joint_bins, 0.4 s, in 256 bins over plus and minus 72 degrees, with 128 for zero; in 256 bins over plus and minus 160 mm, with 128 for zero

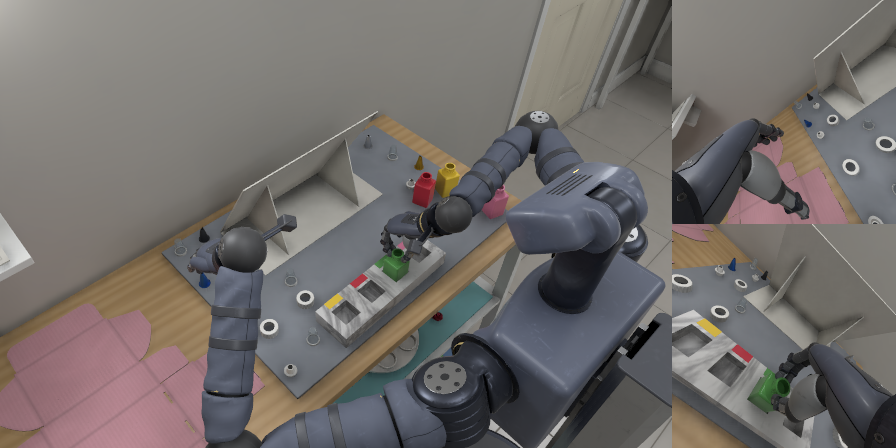R joints 92 35 -97 134 50 -87 95, 428 -63 977, 1 1 -100, 99 12 1, 21, tips 15 28 124, 24 63 125, 6 65 125, -10 43 56, -22 42 51. L joints 68 62 -36 113 67 -98 38, 518 322 1129, 0 0 -100, -100 0 0, 96, tips 15 12 123, 21 -106 124, 4 -106 125, -13 -107 122, -28 -104 102. Torso joints 691. Base. Camera -85 600 1985, 50 -45 -74, -67 -74 1

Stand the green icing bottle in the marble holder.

130 129 130 128 131 128 127 78 127 113 131 129 138 130 128 138 130 128 128 128 128 128 128 128 128 128 128 128 128 128 255 128 128 128 128 128 128 128 128 128 128 128 128 128 128 128 128 128 128 128
